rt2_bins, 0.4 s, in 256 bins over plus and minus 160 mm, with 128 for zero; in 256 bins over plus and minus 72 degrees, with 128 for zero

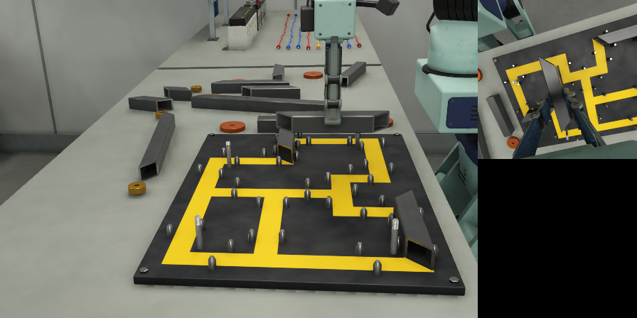R 291 251 976, 0 -4 -100, 0 100 -4, 30. Base. Camera 322 1163 1251, 13 -92 -37, -99 -12 -5

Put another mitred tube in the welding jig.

0 128 128 128 128 128 128 255 127 79 128
